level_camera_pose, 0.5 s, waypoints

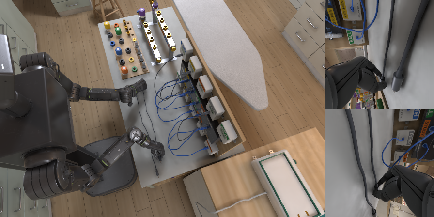R -14 1036 168, 19 66 -72, 97 0 25, 4, tips 13 28 104, 13 52 106, 5 37 63, -8 34 55, -18 33 50. L -135 1036 624, -19 66 73, -97 0 -25, 4, tips 13 -28 104, 13 -53 106, 6 -36 63, -8 -34 55, -18 -33 50. Base. Camera 1046, 0 92 40, 100 0 0
R497759292519566428597500525004t500500500i500500500m500500500r500500500l500500500 L466759406481566573403500475004t500500500i500500500m500500500r500500500l500500500 B500500500

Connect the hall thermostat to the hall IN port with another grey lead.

R497755292518567428597501525000t502518493i504478491m500500497r500500497l500500498 L466754405482567572403500475000t502484495i503518493m500500497r500500497l500500498
